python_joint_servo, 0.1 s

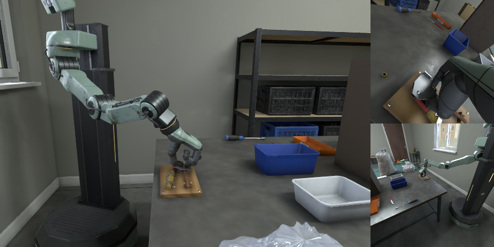R joints -62 62 42 30 -89 -54, 329 705 31, -4 -10 -99, -51 85 -6, 0, tips 22 42 128, 25 69 130, 8 54 76, -13 51 68. Torso joints 415. Base. Camera 1058 904 361, -94 -26 -22, -26 96 1
arm.servo_j([-1.080, 1.080, 0.731, 0.530, -1.549, -0.943])
arm.gripper.move(0.000)
arm.move_thumb(0.022, 0.042, 0.128)
arm.move_index(0.025, 0.069, 0.130)
arm.move_middle(0.008, 0.054, 0.076)
arm.move_ring(-0.013, 0.051, 0.068)
torso.move(0.415)
base.move(0.000, 0.000, 0.000)

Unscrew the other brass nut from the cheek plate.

arm.servo_j([-1.095, 0.993, 0.916, 0.450, -1.546, -0.736])
arm.gripper.move(0.003)
arm.move_thumb(0.022, 0.040, 0.128)
arm.move_index(0.024, 0.072, 0.130)
